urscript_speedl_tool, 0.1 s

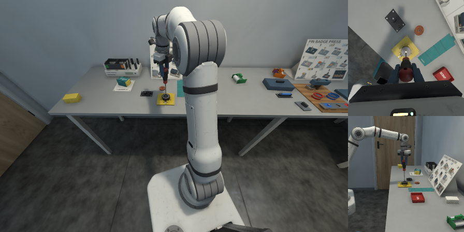R -55 358 634, 0 100 2, 60 -1 80, 31. Base. Camera 566, 0 76 65, 100 0 0

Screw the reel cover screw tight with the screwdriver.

speedl(in_tool([0.000, 0.000, 0.000, 0.00, -0.03, -2.16]), a=5)
rq_move(255)
set_base([0.000, 0.000, 0.00])
